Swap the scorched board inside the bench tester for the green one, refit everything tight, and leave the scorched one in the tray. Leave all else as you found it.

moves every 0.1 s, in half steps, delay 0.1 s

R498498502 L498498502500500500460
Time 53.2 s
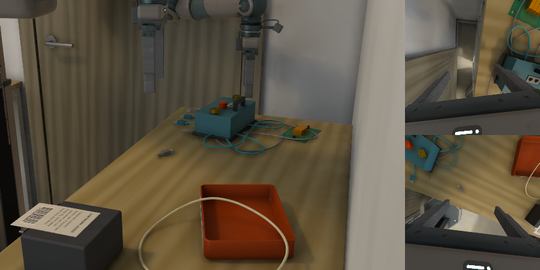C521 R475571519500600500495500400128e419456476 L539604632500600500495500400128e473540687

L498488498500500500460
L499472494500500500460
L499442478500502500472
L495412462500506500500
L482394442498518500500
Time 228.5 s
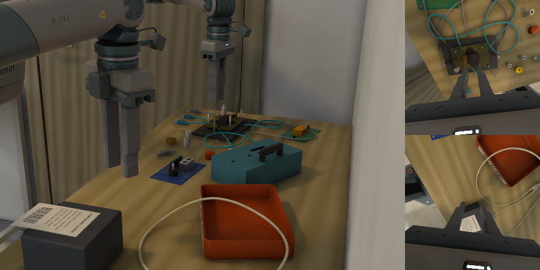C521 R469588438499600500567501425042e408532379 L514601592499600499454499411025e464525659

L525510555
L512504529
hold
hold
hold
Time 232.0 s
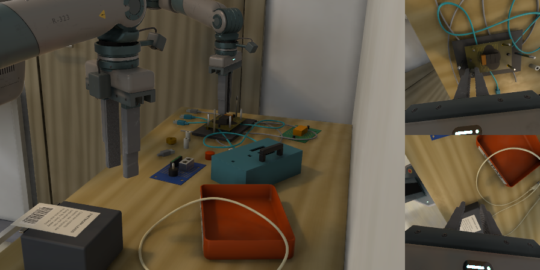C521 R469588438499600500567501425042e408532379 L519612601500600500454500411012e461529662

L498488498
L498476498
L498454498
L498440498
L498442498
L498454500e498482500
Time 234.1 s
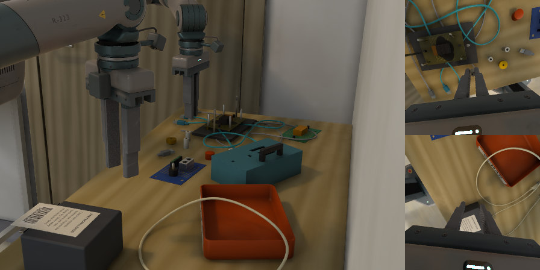C521 R468588438499600500567501425042e408532379 L493609576500600501454501411012e467525656

L450548454
L473546475
L487534490
hold
L498506500
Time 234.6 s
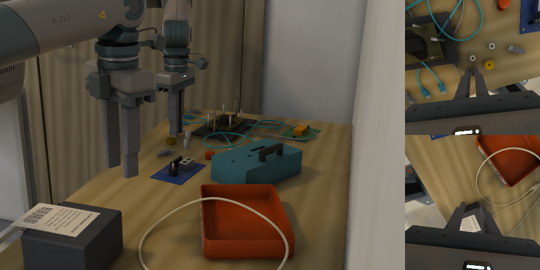C521 R469588437499600500567501425042e408532379 L485617568500600500454500411012e474527649

hold
hold
hold
L498500500500500500516
hold
hold
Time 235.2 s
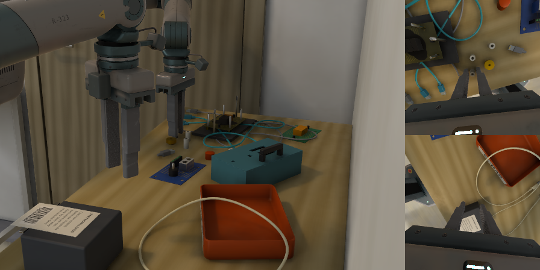C521 R468588437499600500567501425042e408532379 L485618568500600500454500411021e474528649

hold
L498490498
L498474498
L506452503500496500500
L520428512500490500500
L539418523500478500513
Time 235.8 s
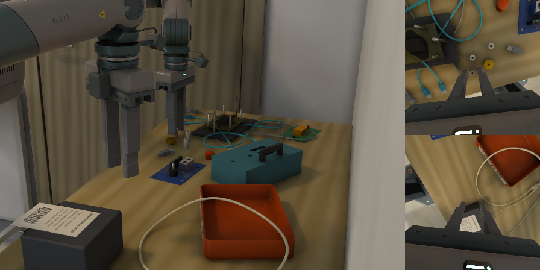C521 R468588438499600500567501425042e408532379 L485616568500600500454500411028e473527650

L561418532500468500500e478470519
L576426540502460500500e483472512
L584430543502456500500
L587448545502454500500
L587480545500454498500
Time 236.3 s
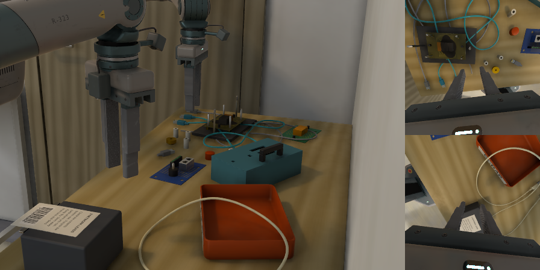C521 R468588438499600500567501425042e408532379 L496601574500600500472500404041e468521654

L583518546500454498500
L578548542500454498500
L567558537502460498500
L552552527502470498500
L533534518502462498500e511508490
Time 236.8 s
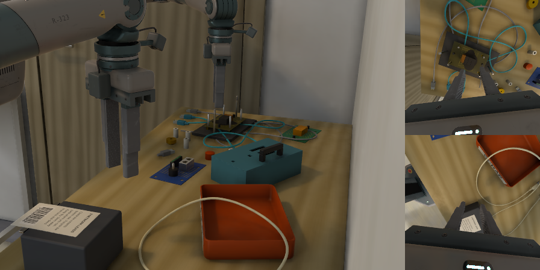C521 R469588438499600500567500425042e408532379 L515602584499600500508500400041e468524654

L515518508500438498500e507502493
L504504501500414498500e505494493
L498500500500402500500
L498496498500396500500
L498498498500396500500
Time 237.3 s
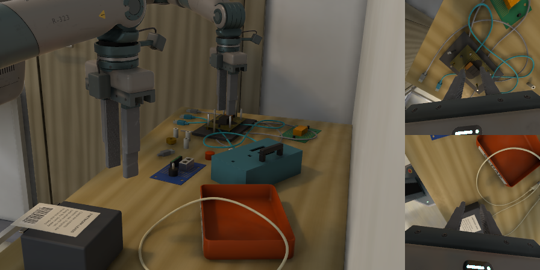C521 R468588438499600500567501425042e408532379 L520607586500600500546500411041e469524653

L498498498500412500500
L498498500500446500500
hold
hold
hold
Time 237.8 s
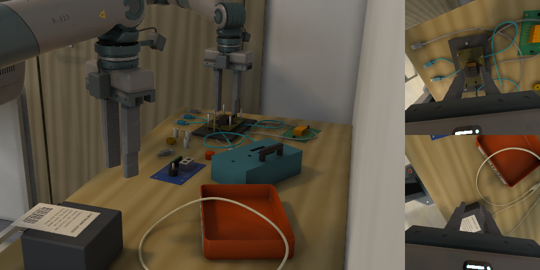C521 R469588438499600500567501425042e408532379 L520607586500600500588500453041e469525653

hold
L498510498
L498524498e507502493
L498534498500498500500e509502491
L498534500e509504491
L498524500e507506493
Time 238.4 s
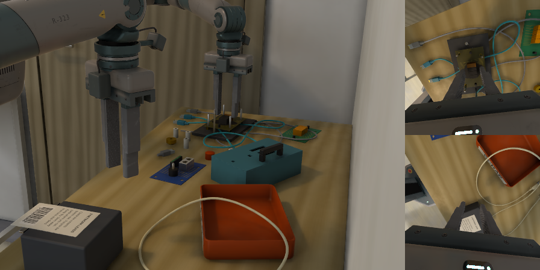C521 R468588438499600500567501425042e408532379 L520610586500600500589500454041e470525653

hold
hold
L496498499500500498495
hold
L498498498500500500495
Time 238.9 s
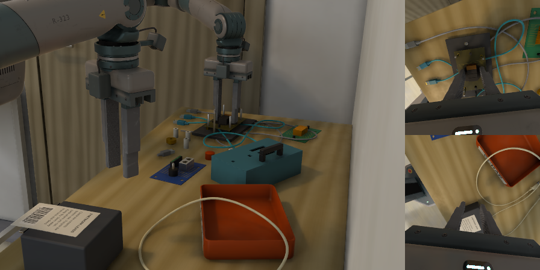C521 R469588438499600500567501425042e408532379 L520614586500600500589500455036e470526653

L498498500
L498498500500500500495
hold
L498496498500500500495
L498496498
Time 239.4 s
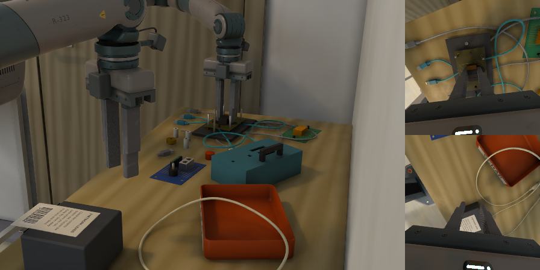C521 R469588438499600500567501425042e408532379 L520614586500600500589500455026e470526653

hold
hold
L498488500502500498495
L498474500
L498454500
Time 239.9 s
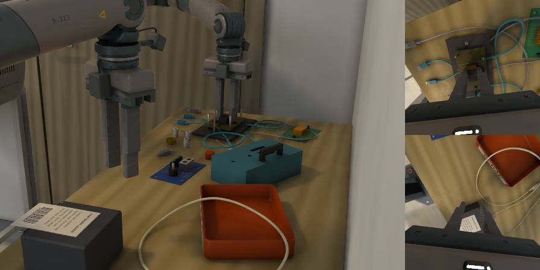C521 R469588438499600500567501425042e408532379 L520613586500600500589500455025e470526653

L496438499500500500500
L498440498
L498450498
L496470501
hold
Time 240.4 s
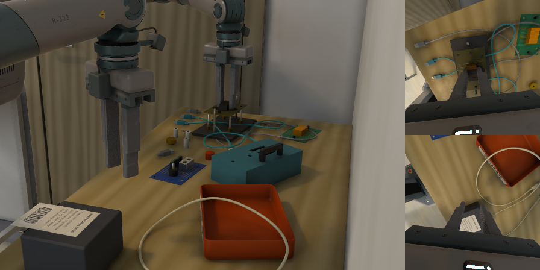C521 R468588438499600500567501425042e408532379 L520604586500600500589500455025e469523654

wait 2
L498498498
hold
L498496498
L498490498
L498480498
L498468500
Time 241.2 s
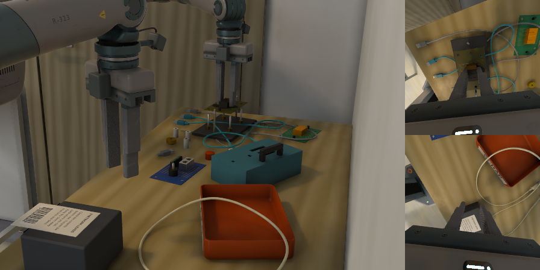C521 R469588438499600500567501425042e408532379 L520602586500600500589500455025e469523654

L498458482500504500500
L497450450500512500500
L498452411500522500500e546462437
L498460381500530500500e561460413
L498472365500534500500e567462398
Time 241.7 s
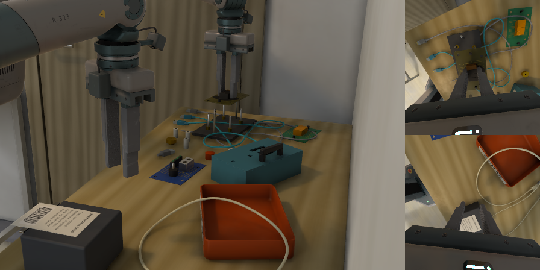C521 R468587438499600500567500425042e408532379 L520594580500600500587500450025e472519650

L498484359500536500500e566474392
L497490357500536500500e563476385
L497494357498536500500
L497494355498536500500
L497496355498536500500
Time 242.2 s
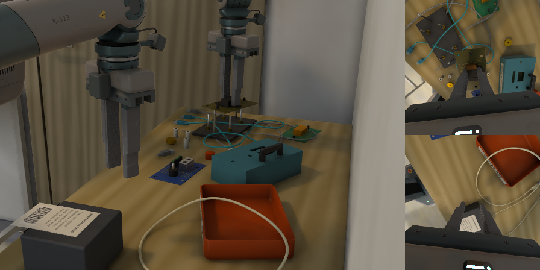C521 R469588437499600500567501425042e408532379 L520590548500600501569501428025e485512627

L497498357500536498500
L497496357500536498500e537496366
L497496357498536498500e530498363
L497496357498536500500e522500362
L498496359498538500500
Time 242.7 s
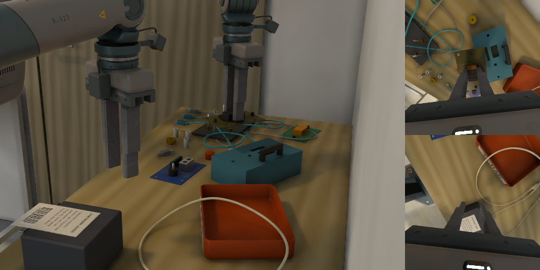C521 R468588437499600500567501425042e408532379 L520590517500600501548501412025e494511600

L499498359498538498500
L499502359498536498500
L498510359500536498500
L498524365500536498500e489530358
L497540373500536498500e484540363
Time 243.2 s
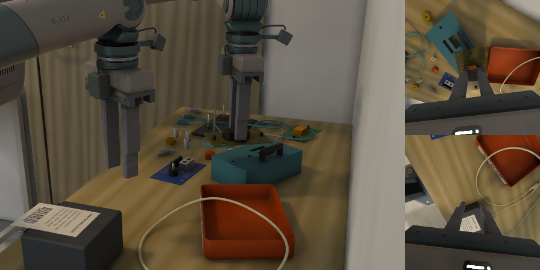C521 R468588437499600500567501425042e408532379 L521591487499600501523501403025e496514571

L498548393498530498500e483542383
L500544421498524498500
L500532454498516498500
L501516480
hold
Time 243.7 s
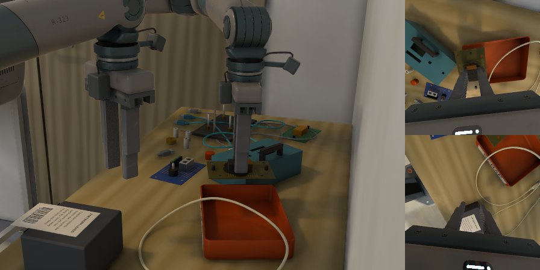C521 R468588437499600500567501425042e408532379 L521600468500600500504500400025e493521549

hold
hold
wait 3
L499498506
L499498508
hold
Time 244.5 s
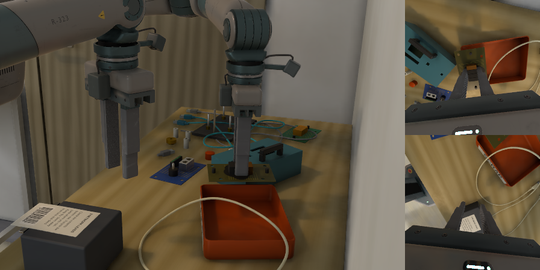C521 R468588437499600500567501425042e408532379 L521600468500600500503500400025e493522548

hold
hold
L498510502510500501500
L496526503520500501500
L496544501532500500500
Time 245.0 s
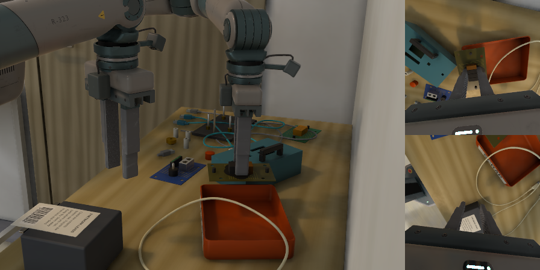C521 R468588437499600500567501425042e408532379 L521601469500600501503501400025e493522548

L496548499536500499500
L496538488528500498500
L497520478514500498500
L498508470
L498506470496500499500
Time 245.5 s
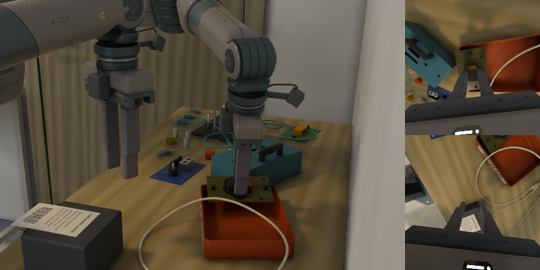C521 R468588437499600500567501425042e408532379 L521609466499598521503521402025e486529529

L499518478484500498500
L498530488471500498500
L500534498466500499500e543508583
L498532502468500500500
L496526503478500501500
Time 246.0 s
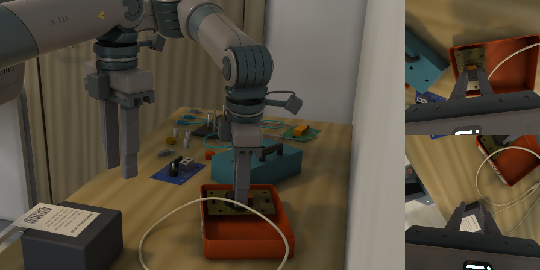C521 R468588437499600500567501425042e408532379 L521613462501599512503512401025e488531534

L496520501
L496512501
hold
hold
hold
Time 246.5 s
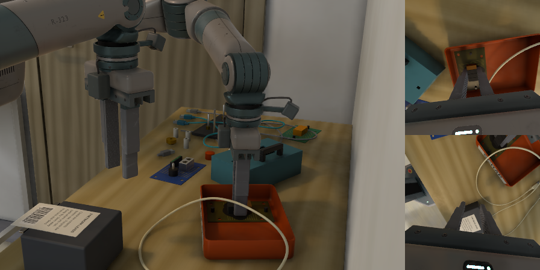C521 R468588437499600500567501425042e408533379 L521618462500600500503500400025e491533540

L498500502500500500510
L498500502500500500509
L498496502
L498482502
L501462504
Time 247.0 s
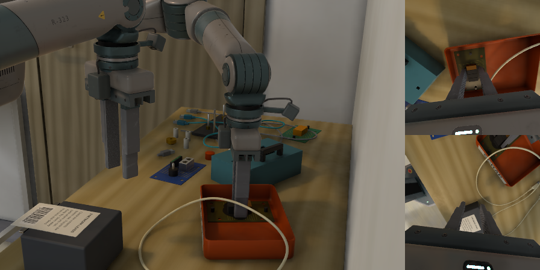C521 R468588437499600500567501425042e408533379 L521618462500600500503500400034e491533540

L504430514500498500500
L510406527500494500507e505450522
L521402556500486500500e512442547
L533410582500480500500e517444568
L542422603500474500500e519452586
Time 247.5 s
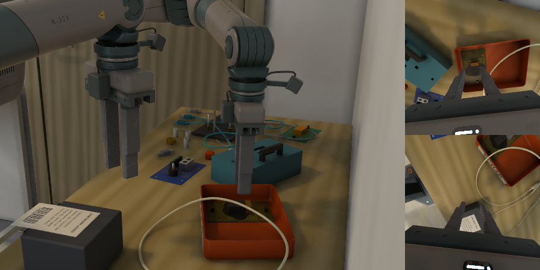C521 R468588437499600500567501425042e408532379 L522607464500600500505500400041e492525544

L547430611500472500500e518460588
L550446616500472500500e516474593
L550464620500472500500e514484593
L551484626500472502500e512496593
L553492628500472502500e508498592
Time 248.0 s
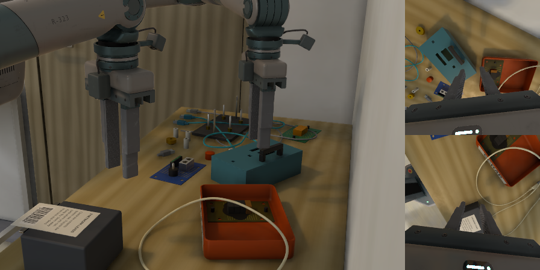C521 R468588437499600500567501425042e408532379 L531592485501600500524500403041e496516565

L556498630500472500500e506504590
L553502628500472500500e503506584
L553510628500472500500e501510581
L553520626500472500500
L553528624502472500500
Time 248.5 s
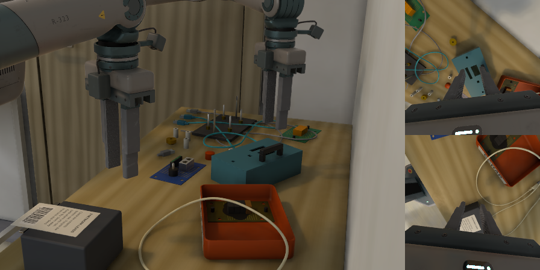C521 R468588437499600500567501425042e408532379 L544592514500600500545500411041e497516586

L553534624502472500500
L552534622502472500500
L552534622500472500500e495528553
L550534622500472500500e494524547
L551534624500472500500
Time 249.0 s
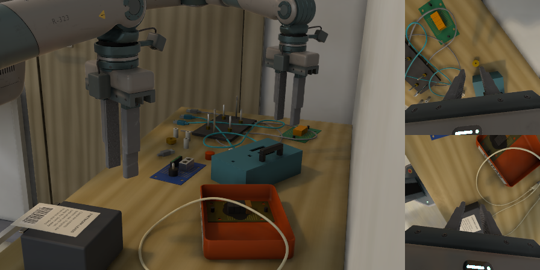C521 R468588437499600500567501425042e408532379 L556598540500600500562500422041e496521601

L550534622502472498500
L552534622502472498500
L550534618502472498500
L547532613500474500500e499528508
L538524592500480500500e500526500
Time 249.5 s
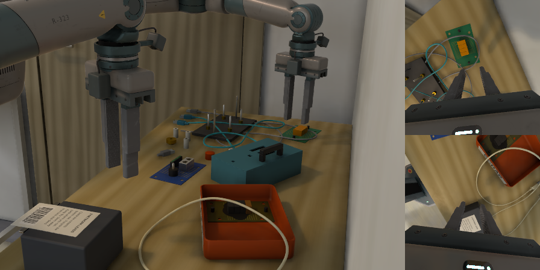C521 R468588437499600500567501425042e408532379 L566606563500600500576500435041e494527610

L527516567500486498500e503516496
L515508536502492498500e503516492
Le503506490
hold
hold
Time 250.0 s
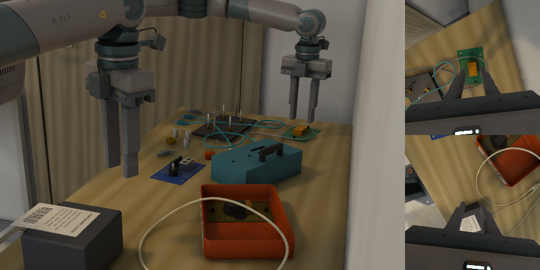C521 R468588438499600500567501425042e408532379 L573610579500600500583500445041e494530612

hold
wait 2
L496496499
L496496497
L496496497
L496496497
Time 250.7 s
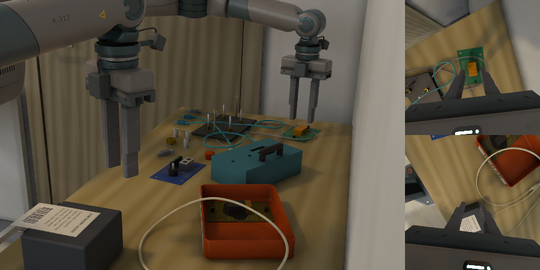C521 R468588438499600500567501425042e408532379 L573610579500600500583500445041e494529611

hold
hold
hold
L498514500
L498532500
L496548503
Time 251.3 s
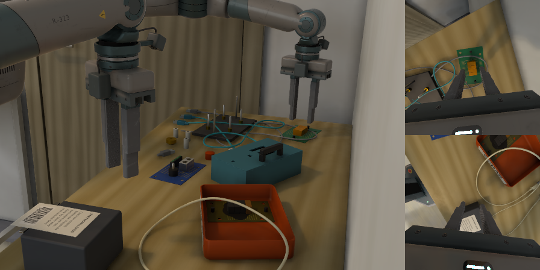C521 R468588437499600500567501425042e408532379 L573610579500600500583500445041e494530611

L496548503
L498532502
hold
hold
L496498499500500500495
